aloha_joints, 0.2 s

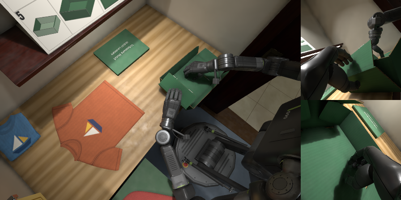R joints 25 35 -42 111 26 -68 27, 446 -130 16, 2 2 -100, 93 38 3, 27, tips 16 30 122, 20 71 125, 4 71 125, -12 73 122, -28 75 110. L joints 15 37 -36 96 140 -35 -103, 431 60 86, 34 -76 -55, -23 50 -83, 57, tips 15 -11 124, 21 -83 125, 4 -82 125, -12 -83 122, -28 -85 109. Torso joints 322. Base. Camera 368 413 857, 19 -31 -93, -76 -64 6
[0.253, 0.651, -0.621, 1.671, 2.450, -0.613, -1.789, 0.59, 0.015, -0.011, 0.124, 0.021, -0.083, 0.125, 0.004, -0.082, 0.125, -0.012, -0.083, 0.122, -0.028, -0.085, 0.109, 0.429, 0.604, -0.730, 1.940, 0.450, -1.184, 0.467, 0.28, 0.016, 0.030, 0.122, 0.020, 0.071, 0.125, 0.004, 0.071, 0.125, -0.012, 0.073, 0.122, -0.028, 0.075, 0.110, 0.322, 0.000, 0.000, 0.000]

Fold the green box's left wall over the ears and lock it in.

[0.279, 0.667, -0.655, 1.691, 2.427, -0.574, -1.748, 0.60, 0.015, -0.011, 0.125, 0.021, -0.084, 0.125, 0.004, -0.083, 0.125, -0.012, -0.084, 0.122, -0.028, -0.085, 0.109, 0.419, 0.601, -0.743, 1.918, 0.447, -1.183, 0.460, 0.36, 0.015, 0.022, 0.124, 0.021, 0.071, 0.125, 0.004, 0.072, 0.125, -0.012, 0.074, 0.122, -0.027, 0.076, 0.109, 0.322, 0.000, 0.000, 0.000]
